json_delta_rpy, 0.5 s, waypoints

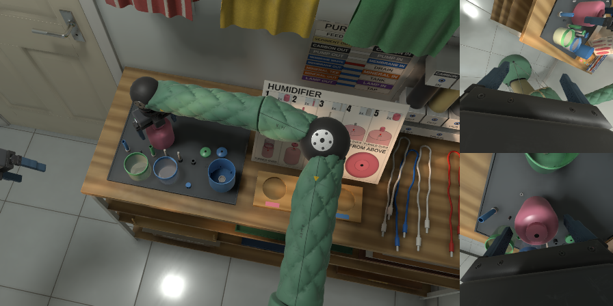R 778 62 108, 0 0 -100, 49 -87 0, 104. L 606 404 217, 0 -58 -82, 0 -82 58, 104. Base. Camera 147 -117 1330, 39 -3 -92, -8 -100 0

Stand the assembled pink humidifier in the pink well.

{"right": {"position": {"x": -0.1, "y": 0.1, "z": -24.8}, "rotation": {"roll": 0.0, "pitch": -0.2, "yaw": -0.2}}, "left": {"position": {"x": -0.5, "y": 0.0, "z": 0.4}, "rotation": {"roll": 0.1, "pitch": -0.1, "yaw": 0.0}}, "base": {"forward": -0.2, "left": -0.5, "turn_left": 0.0}}
